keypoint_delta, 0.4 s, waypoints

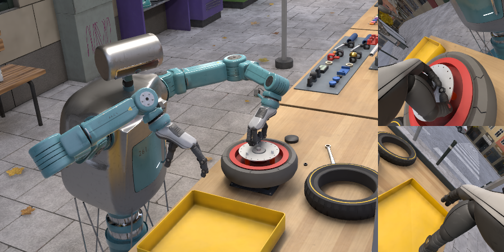R -68 755 1282, 0 100 0, 89 0 -45, 96, tips 15 -12 123, 21 106 124, 4 106 125. L 175 901 1658, 0 100 0, 64 0 77, 9, tips 17 -30 106, 18 -65 108, 6 -44 74. Base. Camera 1020, -3 44 90, 100 8 0

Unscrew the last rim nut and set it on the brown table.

R499500500502499499501499499t500500500i500500500 L496500501516499472486499523t500499500i500501500m499500500 B500500500
